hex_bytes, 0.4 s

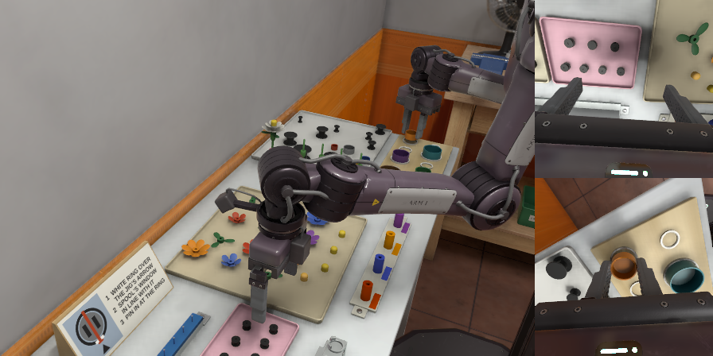R 435 616 1330, 0 100 0, 68 0 -73, 34. L 39 571 621, 0 100 0, 43 0 90, 110. Base. Camera 662, 2 51 86, 100 -5 0

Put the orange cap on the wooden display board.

7F8800882800800800B94800800800800800800000800800800
